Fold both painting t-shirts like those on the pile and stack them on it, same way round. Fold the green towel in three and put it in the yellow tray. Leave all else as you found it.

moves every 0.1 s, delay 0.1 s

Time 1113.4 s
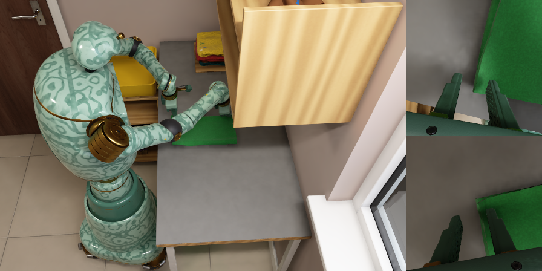C551 R530833558525591532505532405033e467782487 L466833556510599510504509401033e419780610

R499490500 L500490500498500500500
R499493500500500499500 L500494500
hold
L500499500
hold
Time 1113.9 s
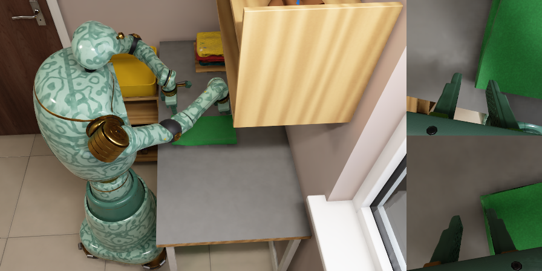C551 R529830558526591531505531405033e467782487 L466830557510599508504507400033e418778611

hold
hold
R500499499
R501499497 L500500498 B500501501
R501500493500501500500 L501500495 B501503503
R502500490 L502500492500501500500 B502504505
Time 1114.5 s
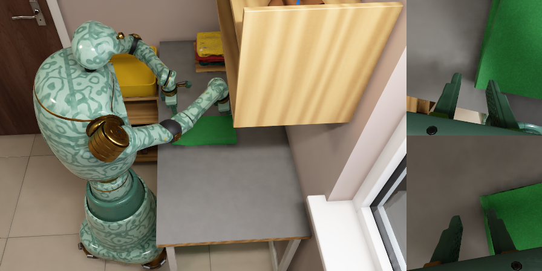C551 R529830558526591531505531405033e467783487 L466830557510599508505507400033e419778611

R503500487500501500500 L503500489 B503506507
R504500483500502500500 L503499486500502500500 B503508509
R504500479500503501500 L504499484500502500500 B504510511
R504500477500503500500 L504499482499503500500 B505511513
R505500474500503500500e502514480 L505500480499503500500 B505512514
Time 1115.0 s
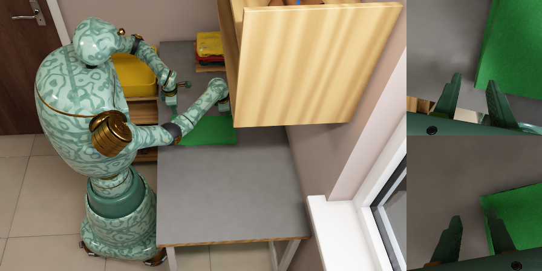C551 R530830558526591531505531405033e466788487 L466830556510599508505507400033e421779612

R505500472500503500500 L506500478500503500500 B505513515
R506500469500503500500 L506499476500503500500 B506514516
R506501469499503501500 L505499476500503500500e516506482 B506515516
R506500468499503501500 L506500475500503500500 B506515517
R506499469500503500500 L506500476500504500500 B506515517
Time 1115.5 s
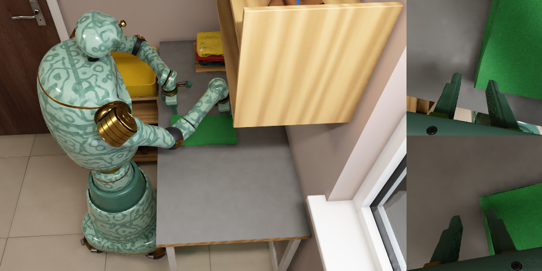C551 R530830558526591531504531405033e468796488 L466830557510599507505507400033e423781614

R506500468500503500500 L506499475500504499500 B506515517
R506500470500503500500e503509477 L506499476500503500500 B506514516
R506500471500503500500 L505500478500503500500 B506513515
R505501472499503501500 L505500479500503500500 B505513515
R505500475499503500500 L505499480 B504512514
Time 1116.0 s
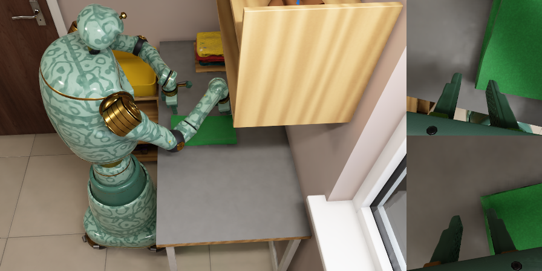C551 R530830558526591531505531405033e469802489 L467830557510599508505507400033e424783615

R504499480500503500500 L504499484499502499500 B504510511
R504500481 L503499485500502499500 B504509509
R503500484500501500500 L503500488500502500500 B503507508
R502500489500501500500 L502500491 B502505507
R501499493 L500499494 B502504504
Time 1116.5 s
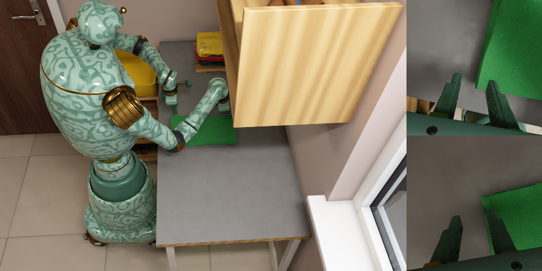C551 R529830558526591531505531405033e469804490 L466830557510599508505507400033e425783615

L500499497
R500500499
R500500499
hold
hold
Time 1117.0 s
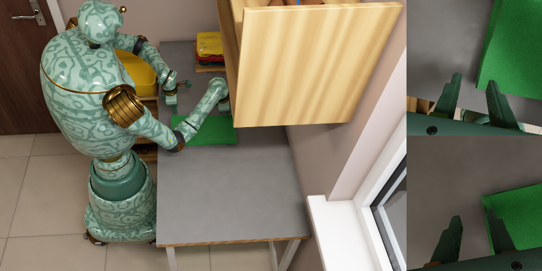C551 R529830558526591531505531405033e469805491 L466830557510599508505507400033e425783616

R499501499497500500513 L500500499499500500513
R499501498494500501500e503497506 L501501498497500500500
R499502497491500502500e504495511 L501502497495500500500
R498503496488500502500e505493513 L501503497494500500500
R497503496487500502500e506492513 L502504497494500501500
